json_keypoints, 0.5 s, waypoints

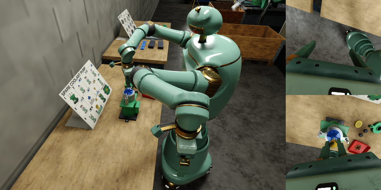R 467 55 253, 0 1 -100, 38 -92 0, 24. L 205 580 360, 0 0 -100, 0 -100 0, 110. Base. Camera 299 899 853, 7 -78 -63, -99 -10 2
{"right": {"points": [467.0, 54.3, 373.1, 458.9, 75.2, 253.2, 475.8, 34.7, 253.0]}, "left": {"points": [205.3, 580.3, 479.9, 205.1, 515.0, 360.1, 205.1, 645.0, 359.7]}, "base": [0.0, 0.0, 0.000]}

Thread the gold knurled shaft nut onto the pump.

{"right": {"points": [466.8, 54.3, 360.8, 463.4, 63.9, 240.9, 470.8, 45.4, 240.8]}, "left": {"points": [204.9, 580.2, 480.0, 204.9, 515.2, 360.0, 204.9, 645.2, 360.0]}, "base": [0.0, 0.5, 0.000]}
